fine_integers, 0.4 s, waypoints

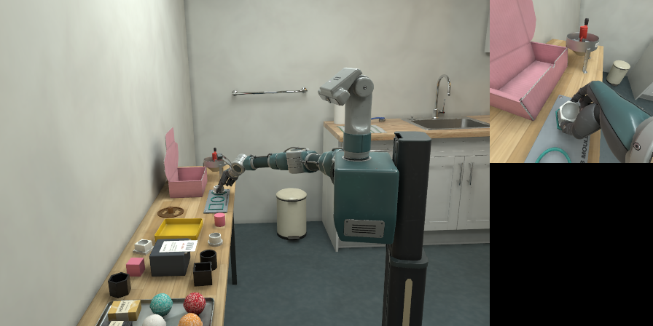R 674 -669 853, 54 10 -83, 21 -98 2, 25, tips 15 19 124, 15 72 125, 6 45 63, -10 43 56, -22 42 51. Base. Camera 109 1133 1501, 22 -94 -27, -97 -22 -4
67450,-66943,85268,-29518,-3182,-8916,2451,1546,1908,12449,1523,7234,12547,611,4485,6277,-1004,4286,5595,-2197,4193,5079,0,0,0

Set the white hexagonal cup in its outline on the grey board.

67399,-66899,84901,-29525,-3177,-8911,966,1646,3687,12066,1675,5472,12130,611,4487,6269,-1034,4226,5622,-2160,4194,5070,3,2,2
